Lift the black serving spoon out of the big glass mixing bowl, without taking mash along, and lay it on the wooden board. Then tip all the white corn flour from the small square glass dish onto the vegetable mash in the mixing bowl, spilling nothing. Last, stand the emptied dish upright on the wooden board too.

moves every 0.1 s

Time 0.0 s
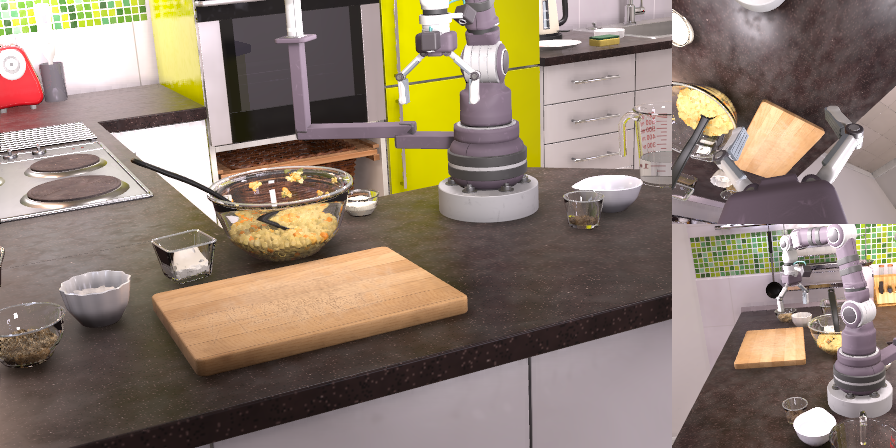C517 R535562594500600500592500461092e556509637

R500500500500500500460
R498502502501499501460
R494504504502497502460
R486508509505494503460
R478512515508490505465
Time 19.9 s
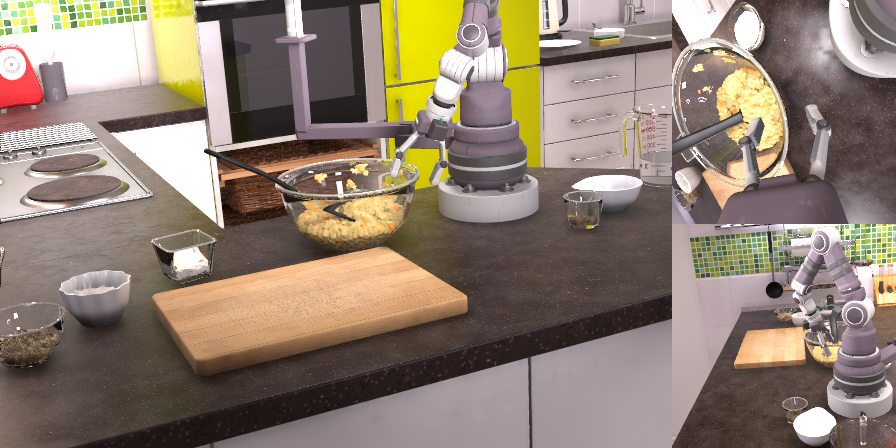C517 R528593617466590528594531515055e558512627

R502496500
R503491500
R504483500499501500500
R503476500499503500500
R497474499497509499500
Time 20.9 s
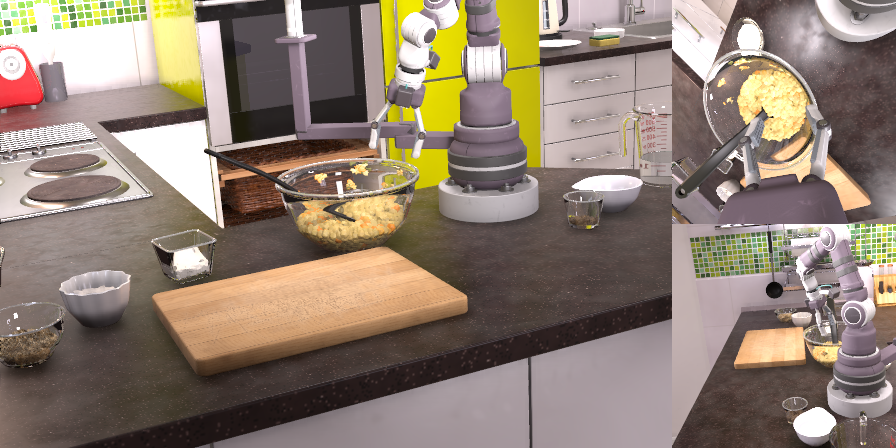C517 R518580614481595525595525479055e555511632

R448495491487536496500
R448496491487536496500
R448496491487536496500
R448497491486536496500
R451497492487534496500
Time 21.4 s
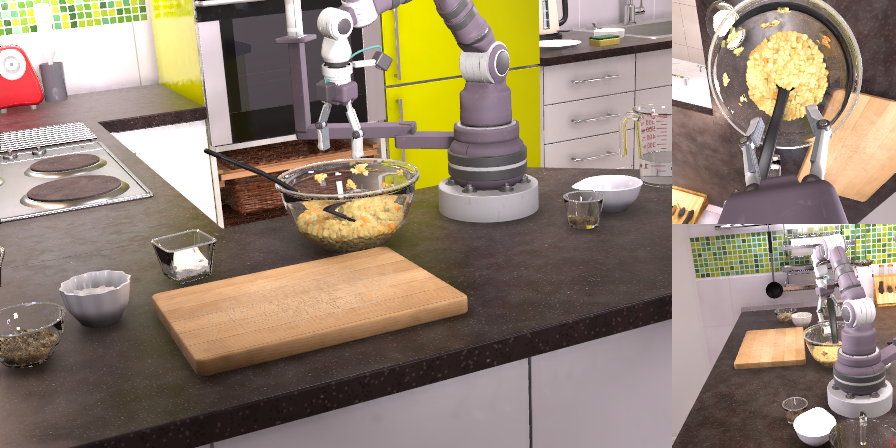C517 R496578609498599513571510430055e537519627

R456497492488530496500
R465498494490524497500
R475499496492518498500
R486500498495511499500
R493500499
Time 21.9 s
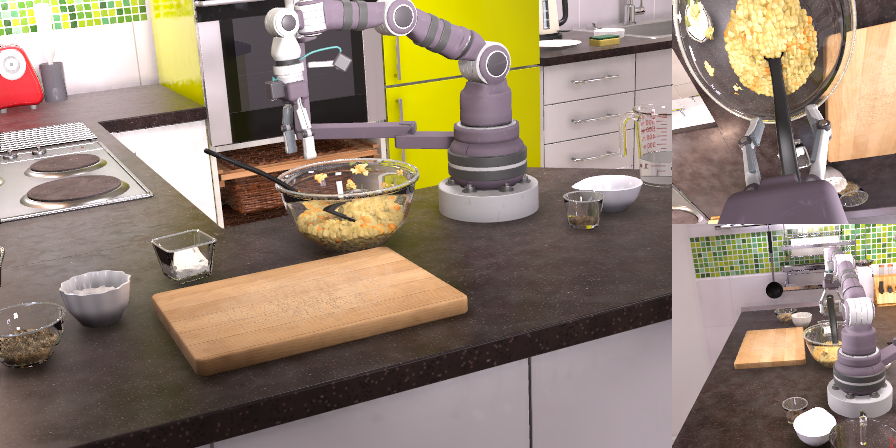C517 R483577607505600499544497410055e523533629

hold
R499500499
hold
hold
hold
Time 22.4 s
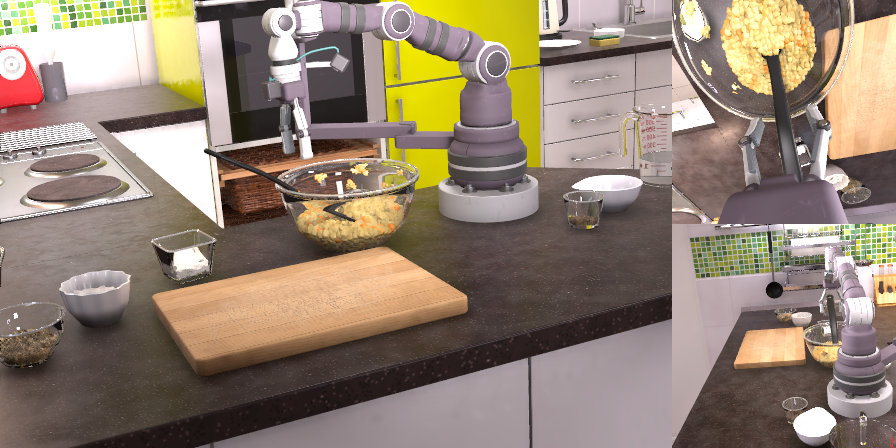C517 R482577606505600498543496410055e522534629

hold
hold
hold
R500503500
R500507501500501500500
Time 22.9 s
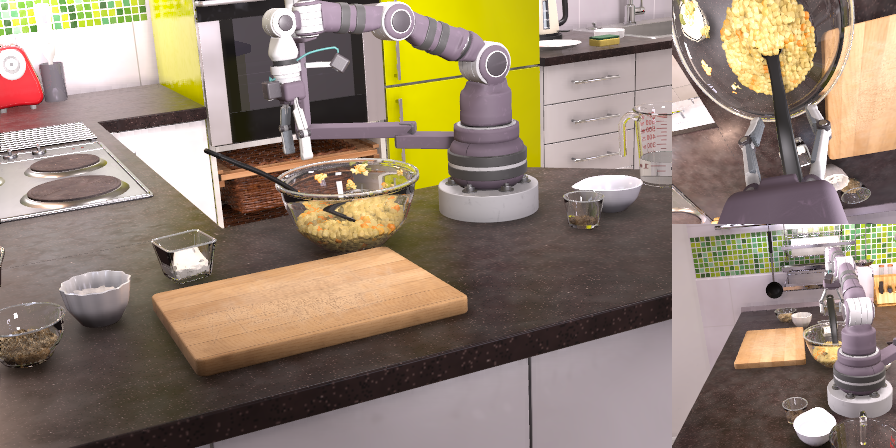C517 R482577606505600498543496410055e522534629

R500514501
R501520502500502500500
R501526502
R501528502500502500500
R501528502
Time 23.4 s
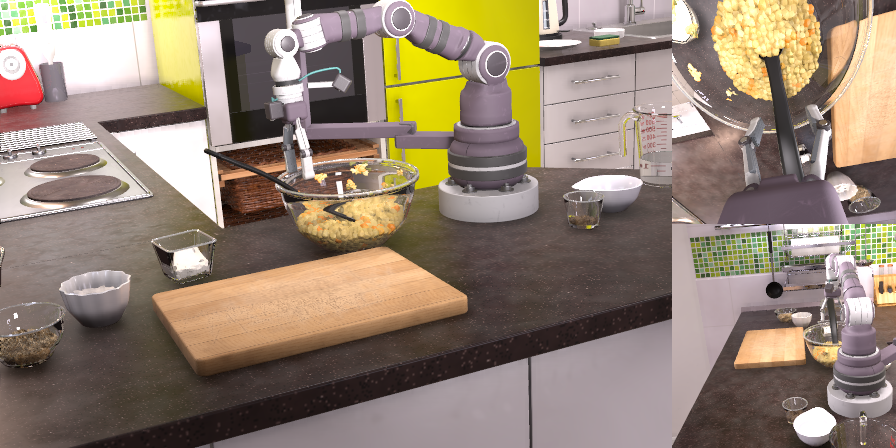C517 R482586607505600498541496409055e522534629

R501526502500502500500
R501521502
R500515502
R500508501
hold
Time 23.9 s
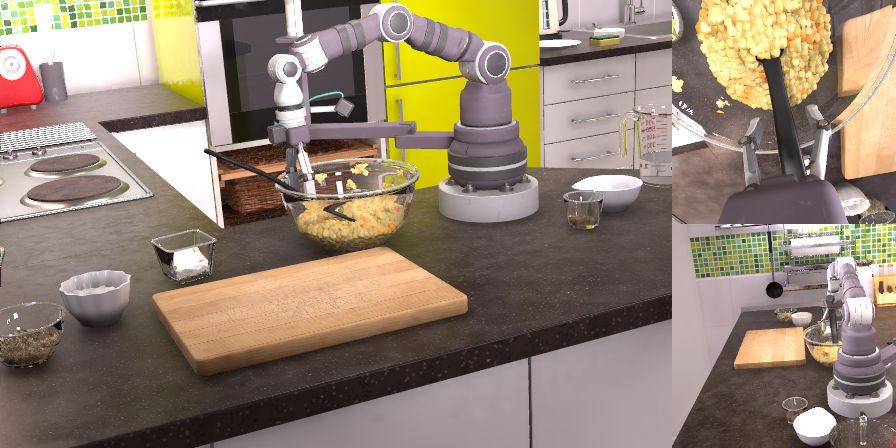C517 R483594608506600498539496408055e521535629

hold
hold
hold
hold
hold
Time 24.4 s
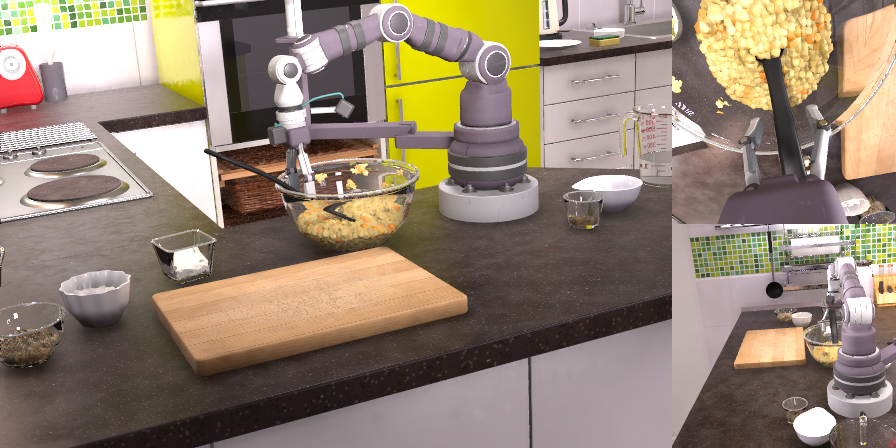C517 R483595608505600498539496408055e521535629

hold
R500500500500500500460
R500500500500500500460
R500500500500500500460
R500500500500500500460
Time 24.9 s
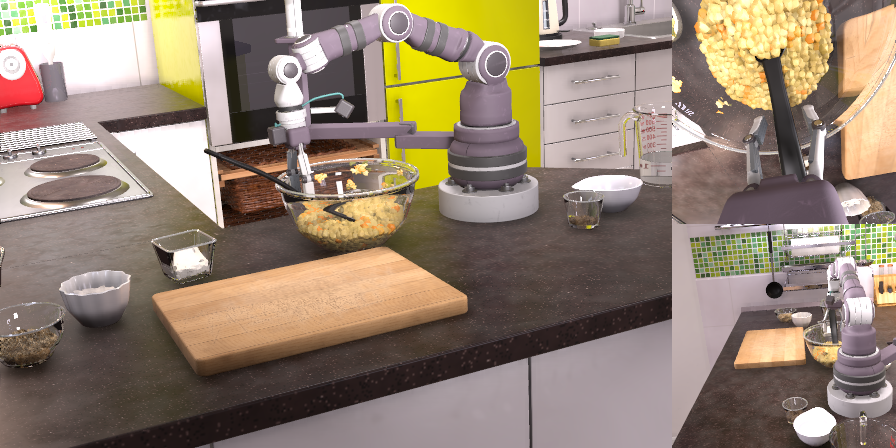C517 R483595608505600498539496408043e521535629

R500500500500500500460
R500500500500500500466
hold
hold
hold
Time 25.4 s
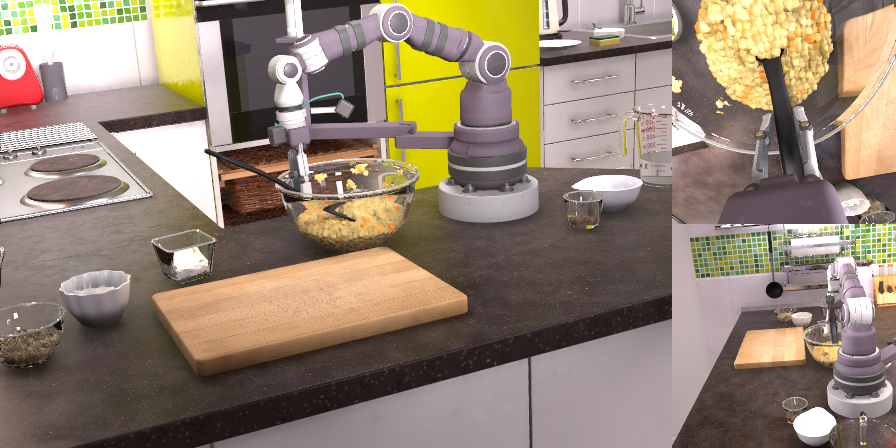C517 R483595608505600498539496408024e521535629

R500499500500500501500
R499497500499500502500
R499493500498500505500
R499490500497500507500
R499487500496501510500
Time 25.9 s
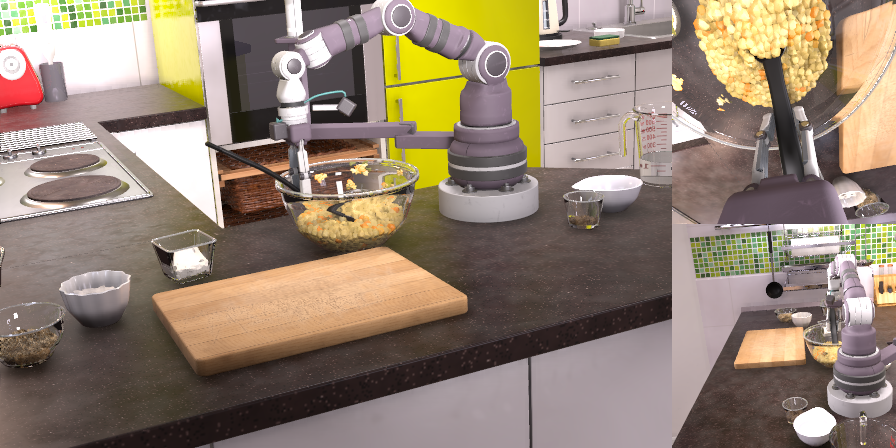C517 R482593608501600496540496408024e523532630

R499485500496501511500
R498483500495501512500
R498483500495500513500
R498483500495500513500
R499483500495500513500
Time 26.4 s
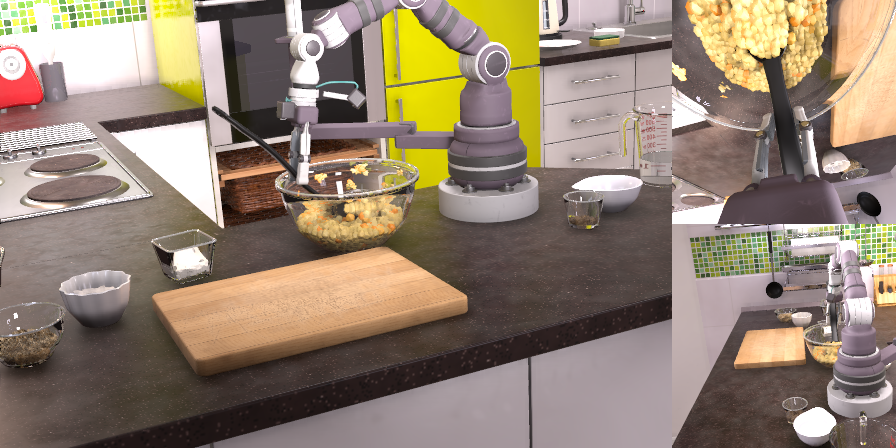C517 R482586608483598489539496408024e529522633

R499483500495501513500
R500483501495501513500
R502482501494501514500
R503481502494501514500
R504481502494501515500
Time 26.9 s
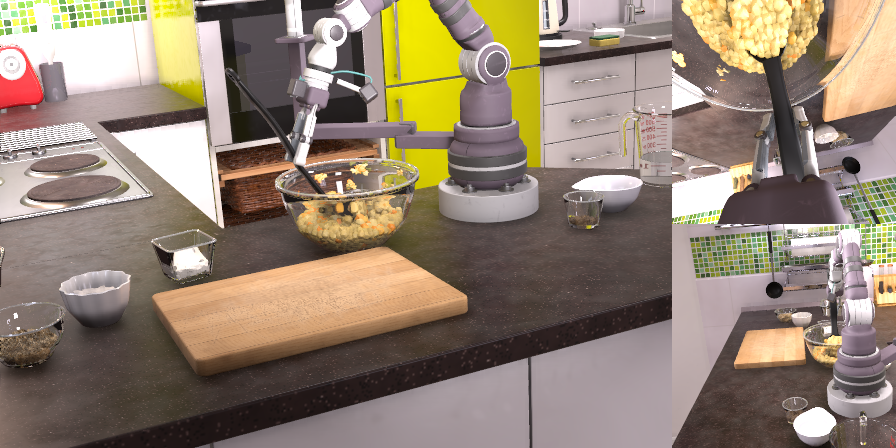C517 R482578608464591481539496408024e538515637

R504481503494501515500
R505481503494501515500
R505481503494501515500
R507482504496505514500
R509484505497509513500
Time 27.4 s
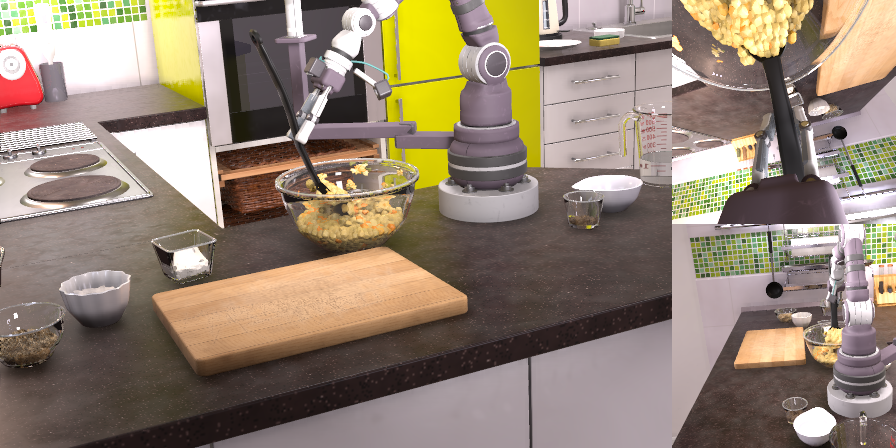C517 R484570610444579474538496407024e548510641

R512486506499516511500
R513487507500521509500
R515488509501526508500
R516489509501528508500
R517489510501529508500
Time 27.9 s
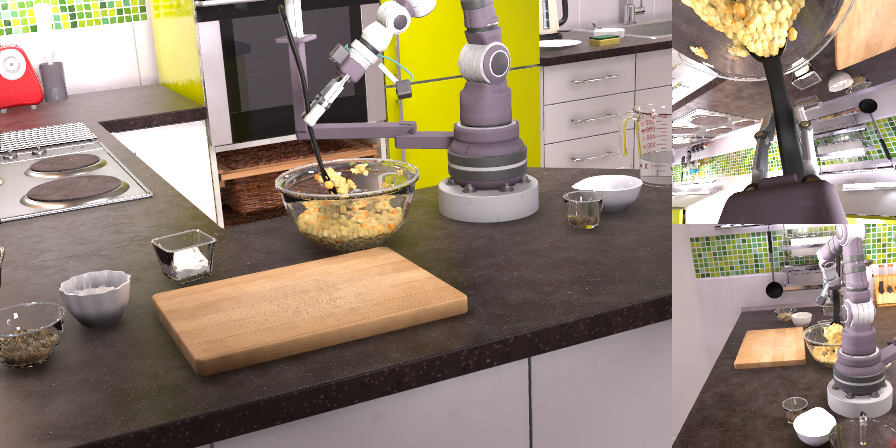C517 R490565613429570494508499400024e555509642

R517489510501530508500
R518489510501530507500
R518490509501530507500
R519492507501527509500
R519495504502524512500
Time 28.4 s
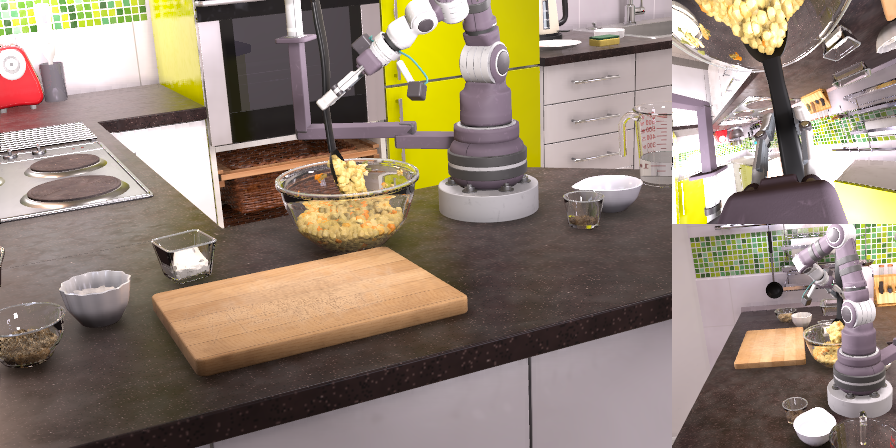C517 R497560617425561526466499406024e553510635

R520500500504517515500e499512468
R520504495507511517500e510515464
R520508491509505521500e523519459
R521509488510501524500e533527455
R522510486511499527500e540536455
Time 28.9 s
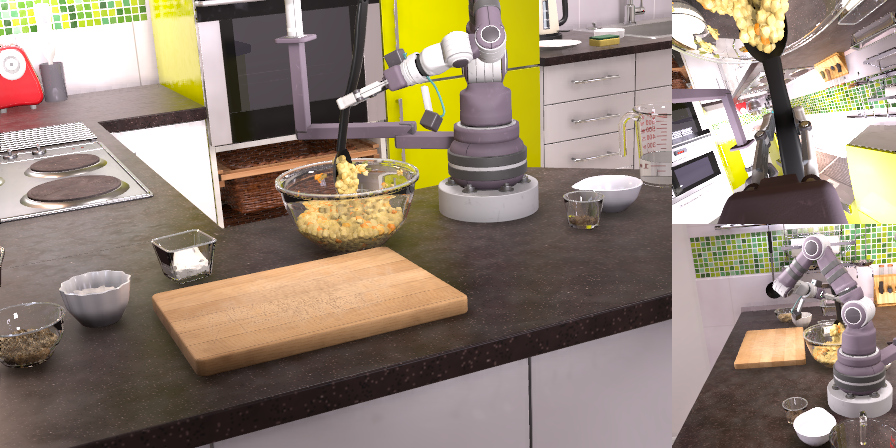C517 R506562615417535543452495412024e558517619

R523510485512497528500e544546459
R523511484512497528500e546555465
R523511484512497528500e546563474
R522511485511497527500e542567484
R521510487510497525500e536567494
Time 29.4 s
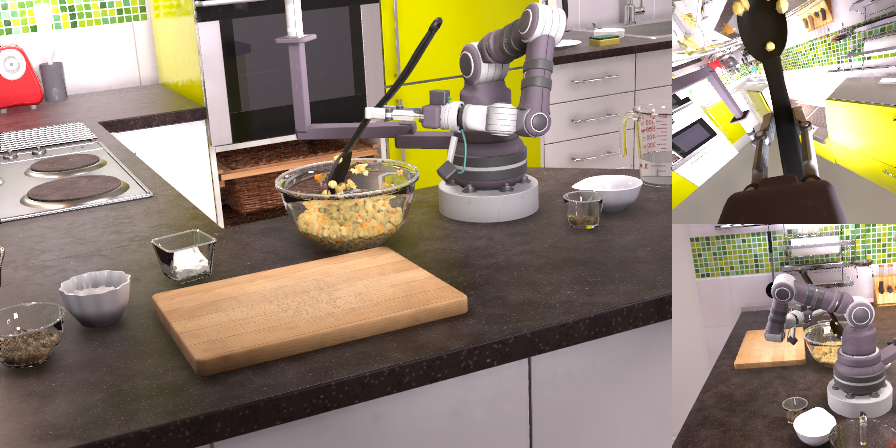C517 R516567609410491542458491410024e578541605

R517508489508498520500e526557502
R512506492506499514500e517544505
R507504495504499508500
R503502498502500504500
R501501499
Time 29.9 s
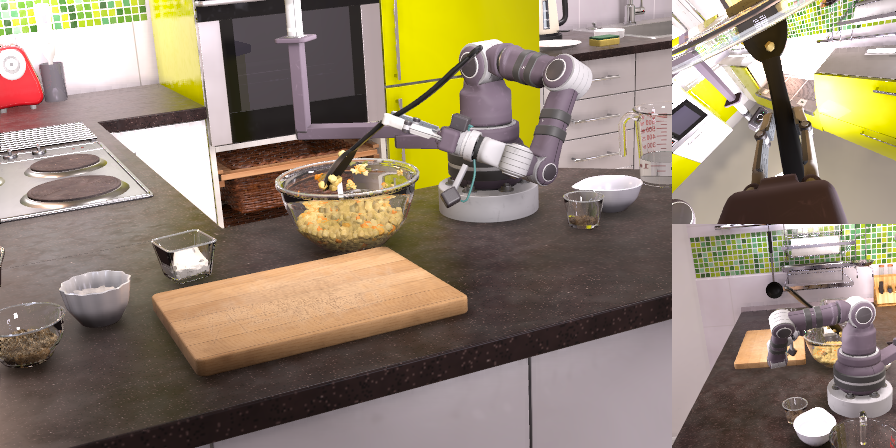C517 R521569606413469539463490408024e585558606

hold
hold
hold
hold
R499499498503499498500
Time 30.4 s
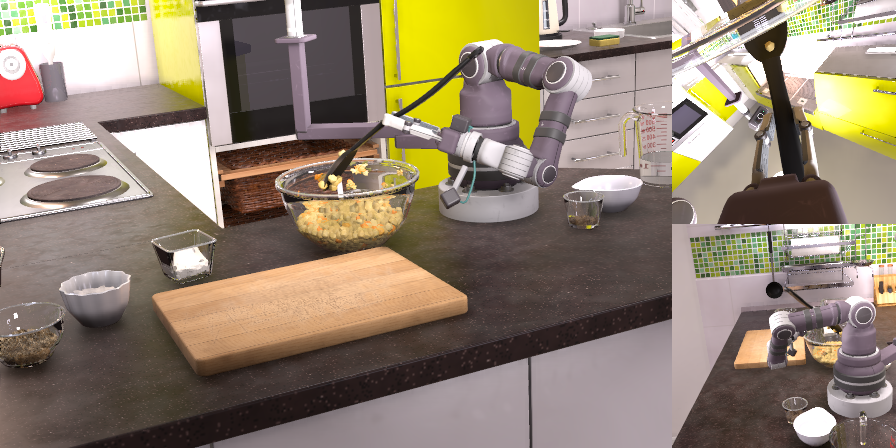C517 R521569606413468539462490408024e585559606

R497499496508498494500e507495504
R494498492514497489500e510489506
R491497489520496484500
R489496485526495479500
R488496483530494476500
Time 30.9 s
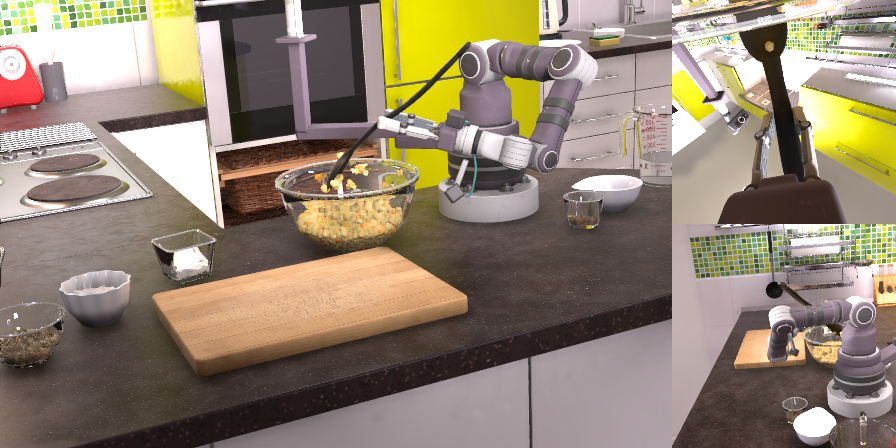C517 R518568602407476529467517407024e588554608

R488495482532493475500e494461503
R487495482532492474500e491460504
R487496482532492474500
R488498483532493475500
R490501484532493475500
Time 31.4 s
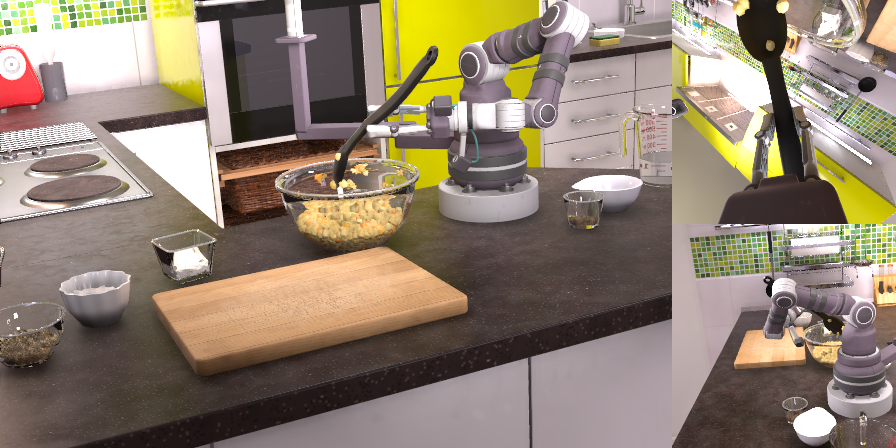C517 R513567595401502513492567426024e584538610

R492504485532493475500
R494508487532493474500
R495511488532493474500
R496514489532493474500
R497514489532492474500
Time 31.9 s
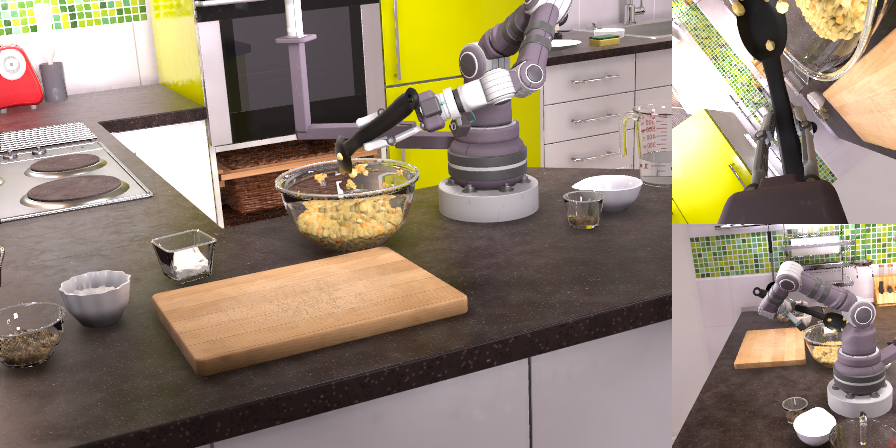C517 R510570589406533513527590466024e579530611

R497514490532492474500
R497514489531492475500
R494512488529489478500
R491510486527485481500
R486505484523479485500
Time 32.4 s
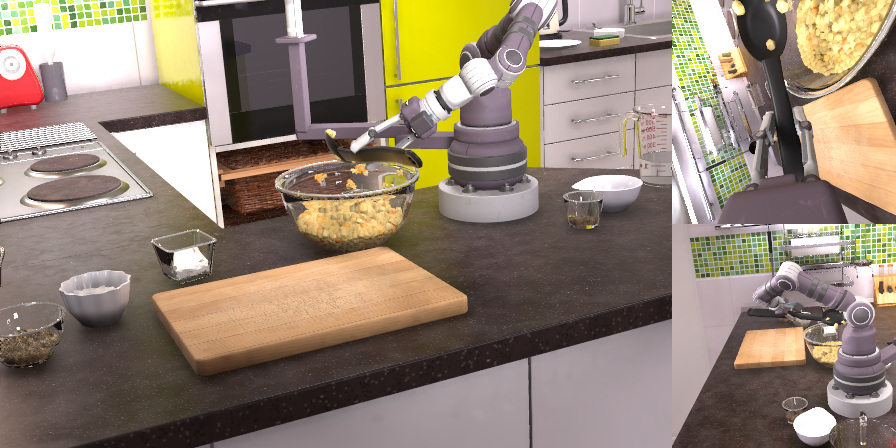C517 R508576584419555521558580513024e572532608

R481502482519474488500
R478499480515470491500
R476497478512467492500
R475496478511466493500
R475496478511466493500
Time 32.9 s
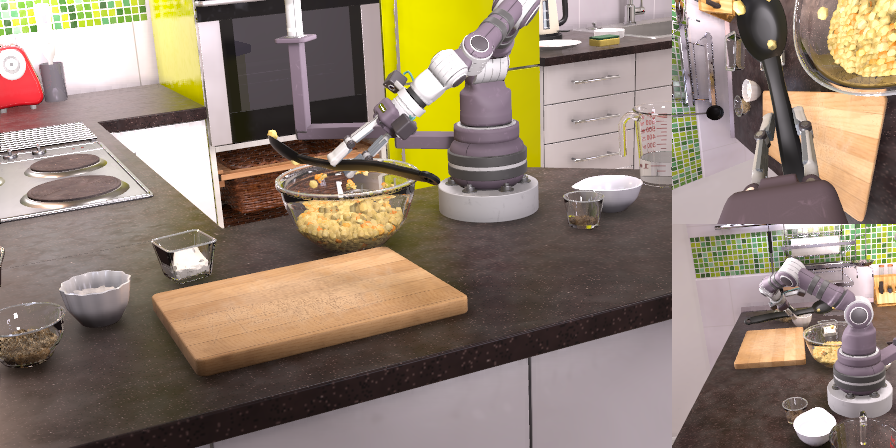C517 R499576575423563501553564556024e566530608

R475496478511466494500
R475497478511466494500
R475499479511466495500
R477503480512466495500
R480510483514467498500
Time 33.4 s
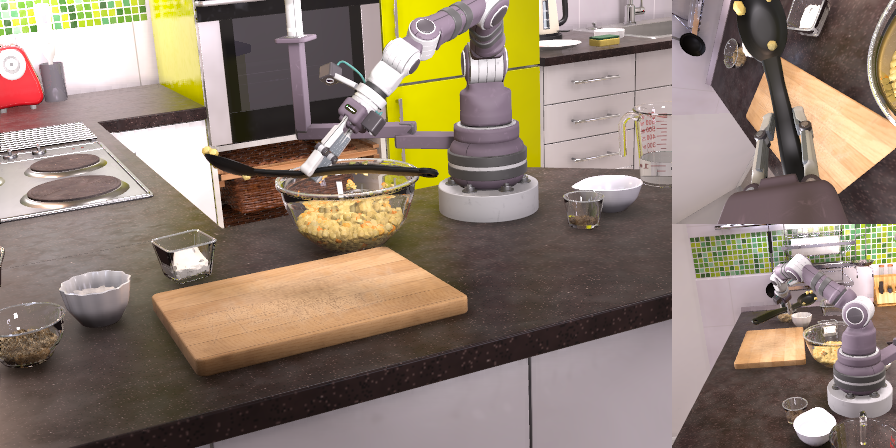C517 R489576566434572477521547586024e554529608

R482518486515467501500
R485526490516468503500
R487531492517469505500
R488533493518469506500
R488534493518469506500
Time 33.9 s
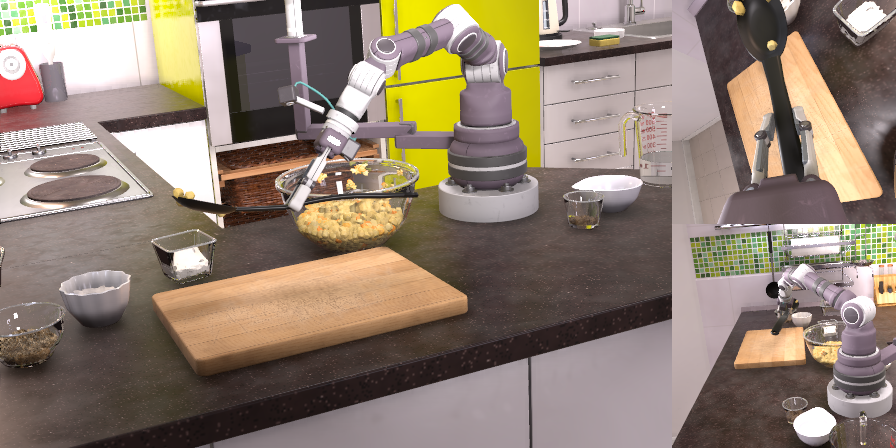C517 R482586561445576467476524594024e543538607

R489535493517471506500
R490534494515474506500
R492533495511480504500
R495531497508486503500
R497528498504492501500
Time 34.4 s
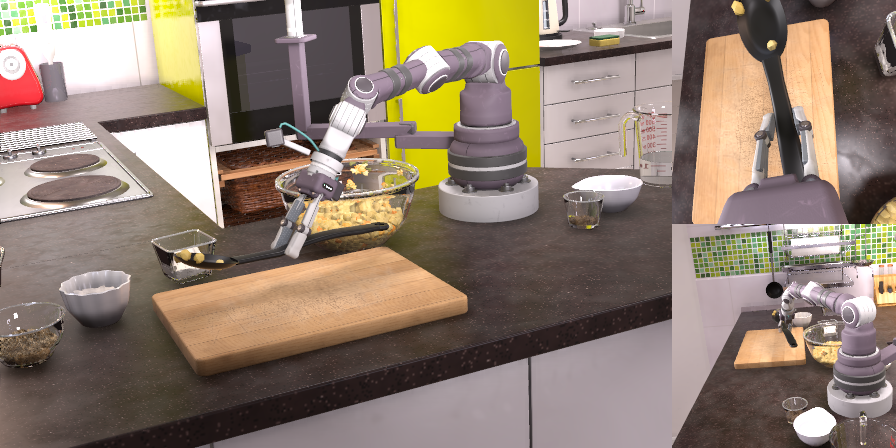C517 R478600558451579464443502582024e532553609

R499525499
R499519500
R500513500
hold
R500503500
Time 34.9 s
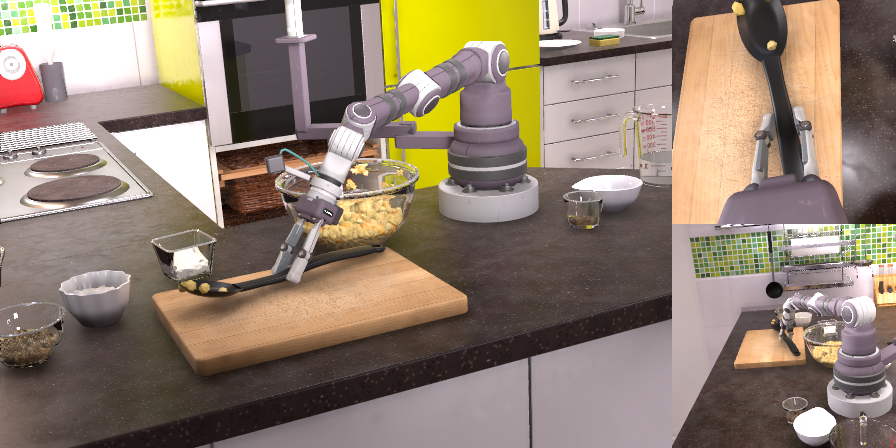C517 R478608558452580464440500580024e529561612

hold
hold
hold
hold
R501495500
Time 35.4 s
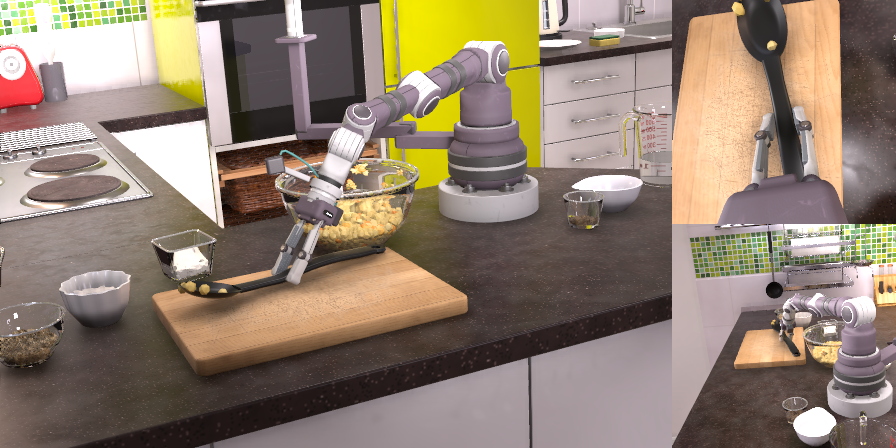C517 R478608558452580464440500580024e529561612

R502488500
R504477502
R507469503500501500500
R517467505500503500500
R529471506500505500500e544457483
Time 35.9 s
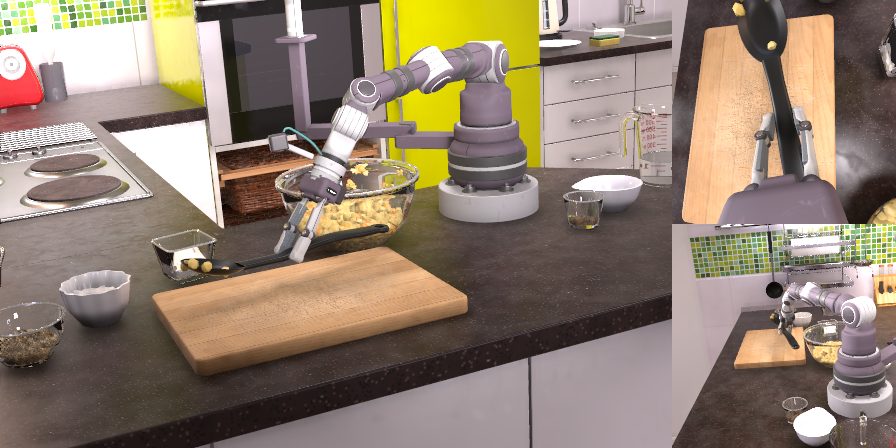C517 R480599559451580464441500581024e535550607

R544480508500508500500
R556489510500509500500
R564496512501511500500
R567499513501511500500
R568501513501512499500
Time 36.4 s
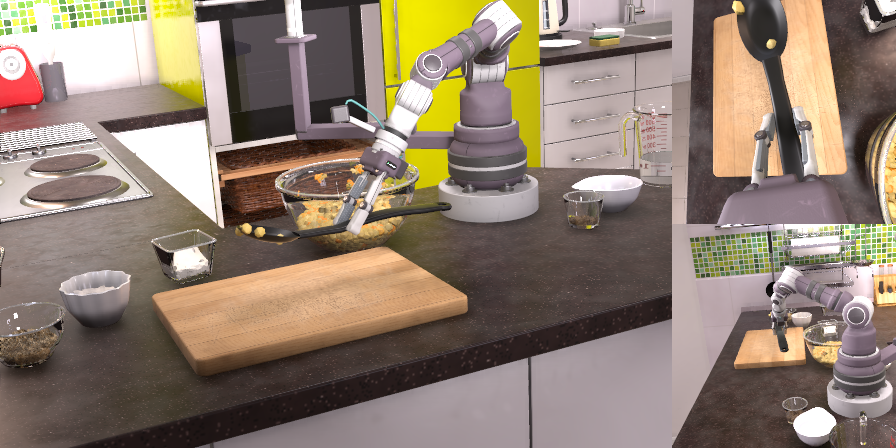C517 R503594563446579470453501588024e561536604

R568502513501512499500
R568502513501512499500
R567504514501512500500
R566507516501513500500
R565509519501515500500e526494519
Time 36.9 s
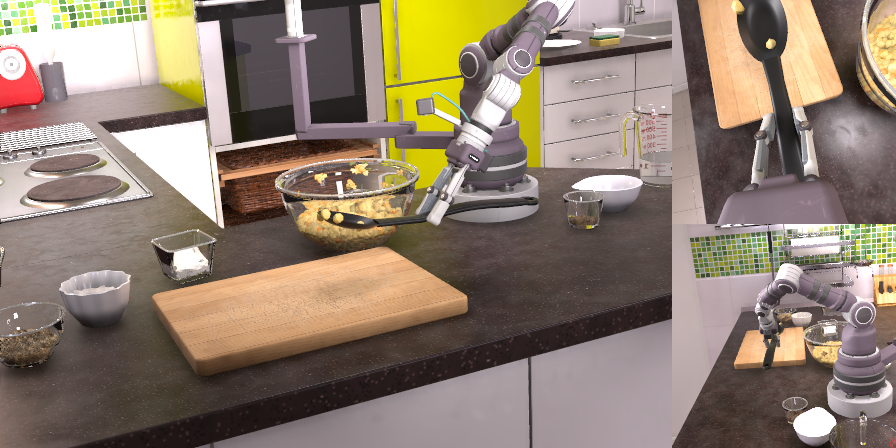C517 R531595570442579481469501595024e582531612

R565512521501516500500e517494515
R564514523501517500500e511497511
R564516524501517500500e510502506
R563516524500517499500e510508502
R559518523500516499500e510513498
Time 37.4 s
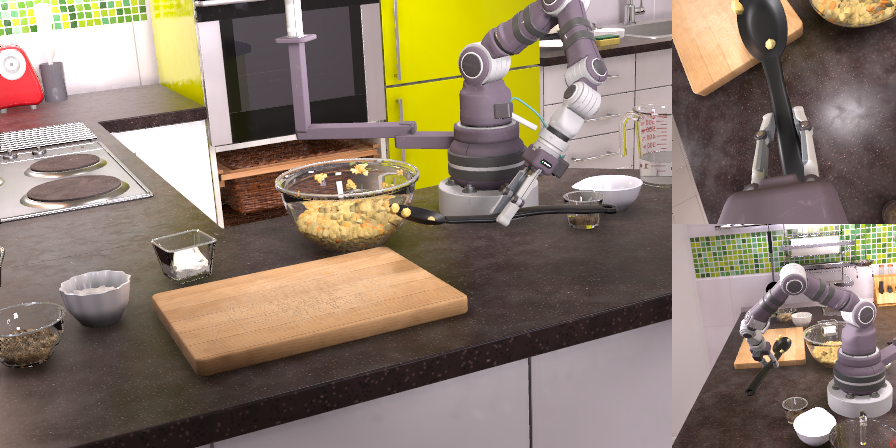C517 R558600580439579495493500600024e588531617

R552519521500514499500e510517496
R539522516501511499500e508521493
R527523511501508499500e506522492
R515524506e503521491
R507522503e500518491
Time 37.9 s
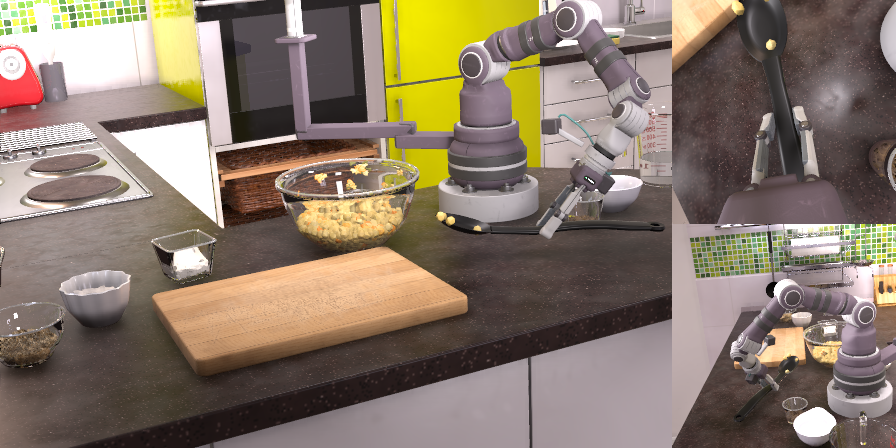C517 R574609587439579505508500600024e591539615

R503518501e499514493
R501513501e499510495
Re499506497
hold
hold
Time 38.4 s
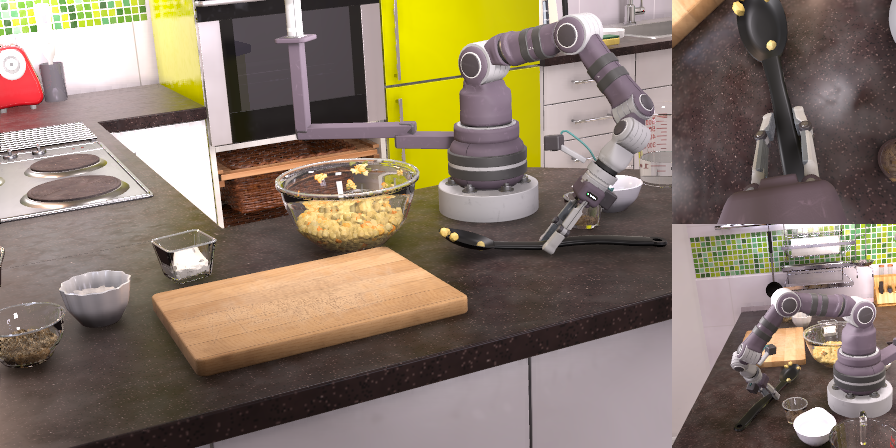C517 R574615587440580505508500600024e591543612

hold
hold
hold
R500500500500500500512
hold
hold
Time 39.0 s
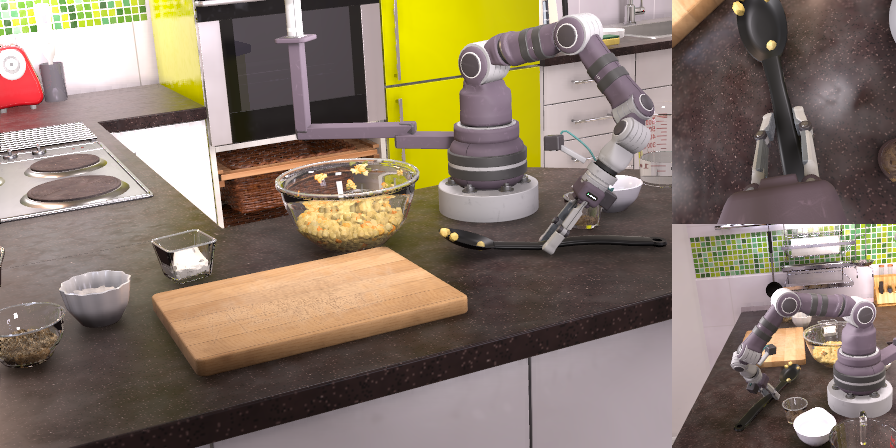C517 R574615587440580505508500600024e591543612

hold
hold
hold
R500498500
R501493500
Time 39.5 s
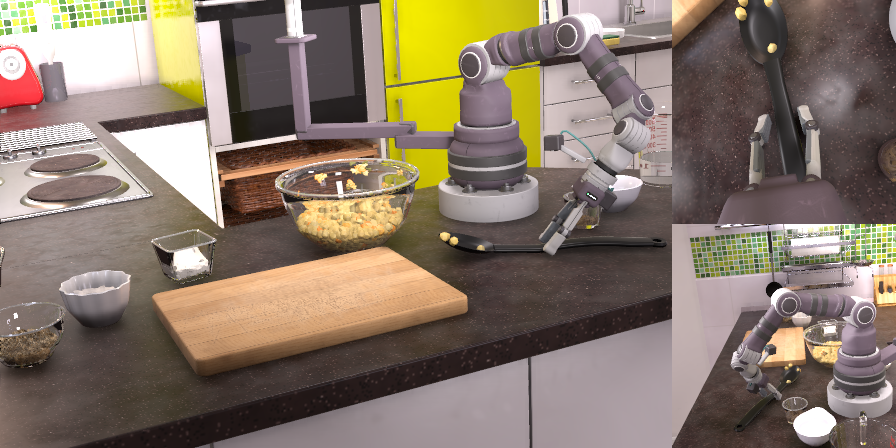C517 R574614587440580505508500600036e591543612

R501485500500501500500
R500477499e496487502
R494472499500505501500e492485500
R485471499501509501500e488486498
R472475499501516502500
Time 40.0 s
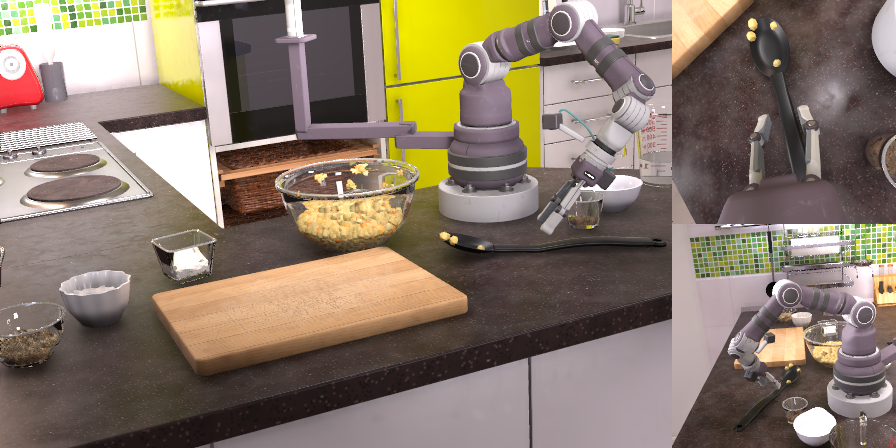C517 R573605587440579508513500599036e588537613

R458481499501522503500
R447488499501527504500
R441492499502530504500
R442495499502529504500
R446495499502527504500
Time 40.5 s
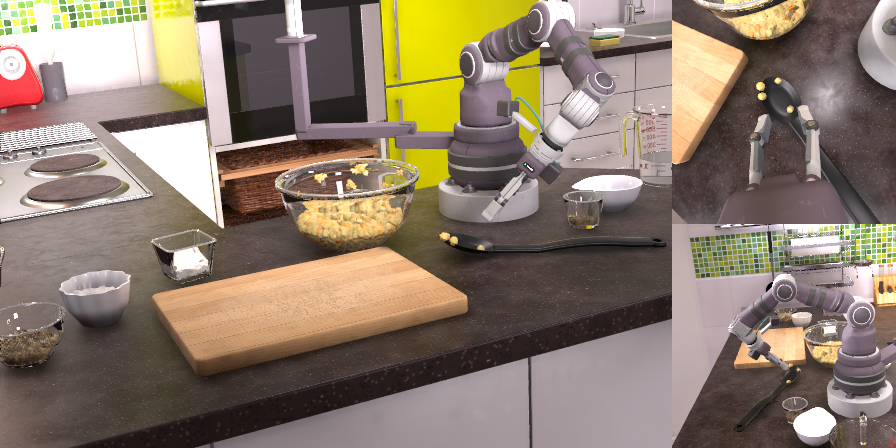C517 R552600585444576532549499587036e578538607

R456496499501522503500
R467497499501516502500
R479499499500510502500
hold
hold
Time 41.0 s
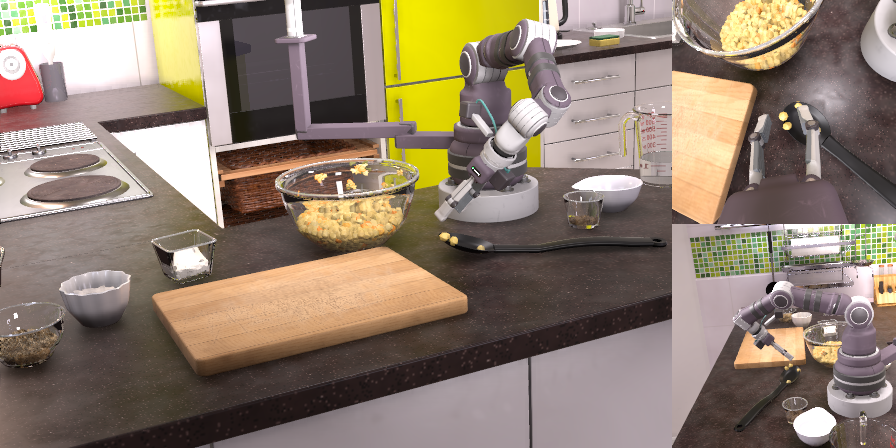C517 R538599585451574545568500574036e572544602

hold
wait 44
R500500500500500500484
R499501500
R499504500
R498508501
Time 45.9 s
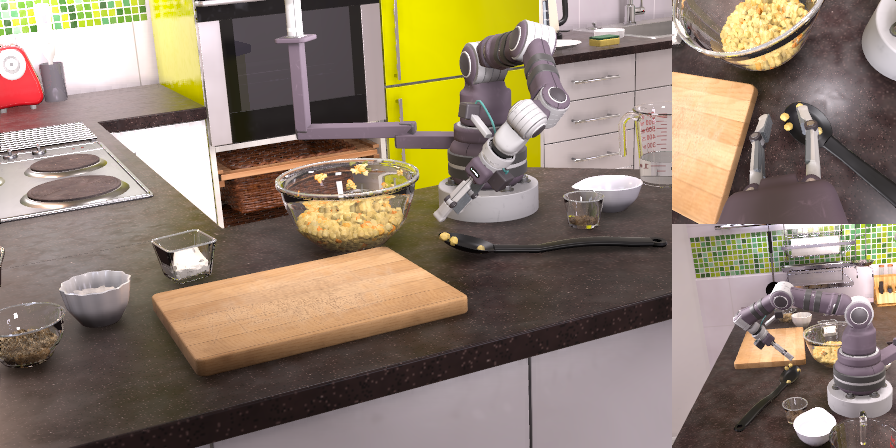C517 R538599585451574545568500574031e571544602

R497511501
R496514501
R495516501
R496517502
R496515502
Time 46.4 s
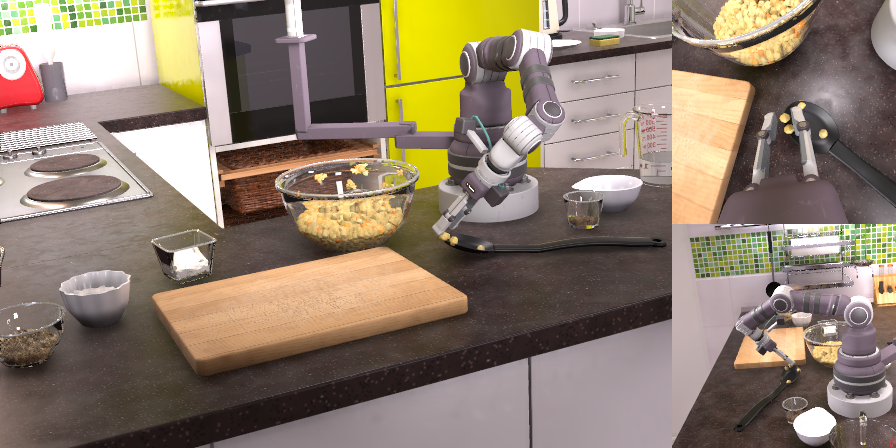C517 R536605585451574545568500573020e570547601

R497511501
R498508500
hold
hold
hold
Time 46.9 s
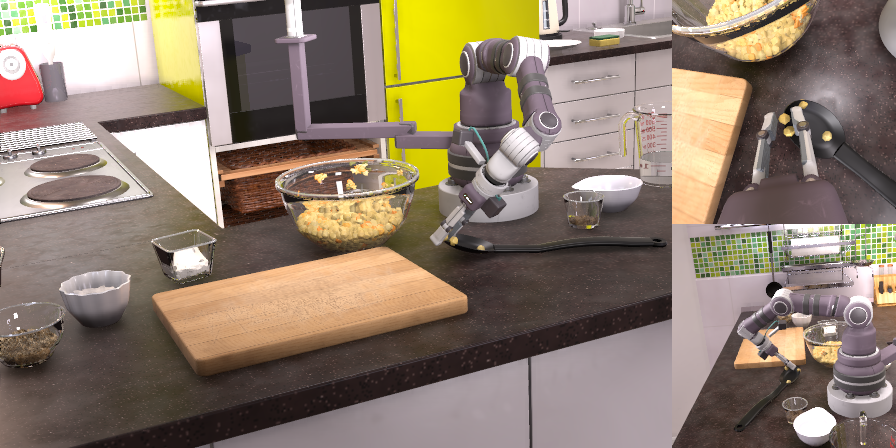C517 R535608586451574545568500573020e569549601

hold
R500500500500500500488
hold
hold
hold
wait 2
